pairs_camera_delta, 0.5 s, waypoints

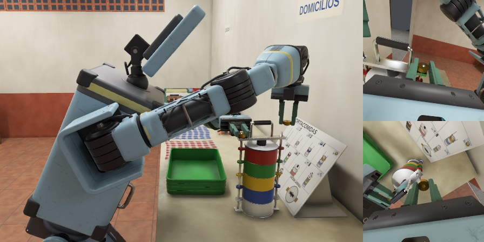R 351 0 952, 0 97 25, 90 11 -42, 27. L 205 40 973, 7 33 -94, -100 2 -7, 27. Base. Camera 580, 0 -97 -25

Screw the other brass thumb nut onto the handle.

R: position x=-6 y=+13 z=+21 rotation rx=+0.2 ry=+0.1 rz=+0.0 grip=-11 | L: position x=+0 y=+0 z=+0 grip=-9 | base forward=+0 left=+0 turn_left=+0.0
